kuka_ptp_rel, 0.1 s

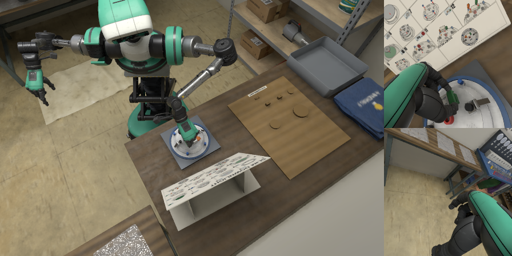R joints 122 105 -69 129 -85 87 -155, 398 -382 1013, 0 0 -100, 100 1 0, 55, tips 15 -1 125, 15 94 125, 6 43 74, -10 40 66, -22 39 60. L joints -36 125 52 113 69 -76 91, 571 273 875, -2 2 -100, -83 -55 0, 13, tips 15 -27 124, 15 -65 126, 7 -45 65, -10 -42 57, -22 -41 52. Torso joints 133. Base. Camera 1064 339 1870, -50 -4 -87, -2 100 -3

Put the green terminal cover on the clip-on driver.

R: GRIP(54.5)
L: PTP_REL {A1 -0.10, A2 -0.01, A3 -0.09, A4 0.02, A5 -0.13, A6 0.10, A7 0.10}
L: GRIP(0.0)
